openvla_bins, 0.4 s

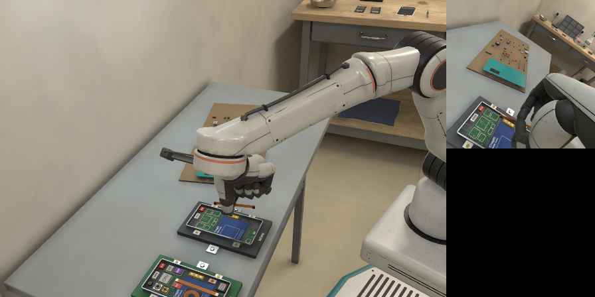R 24 131 932, -2 80 60, 40 -54 74, 0, tips 25 57 154, 27 74 157, 9 62 99, -14 58 88, -31 56 79. Base. Camera 706, -5 -82 -57

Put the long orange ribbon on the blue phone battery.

142 75 137 126 84 97 0 128 128 128 128 128 128 128 128 128 128 128 128 128 128 128 128 128 128
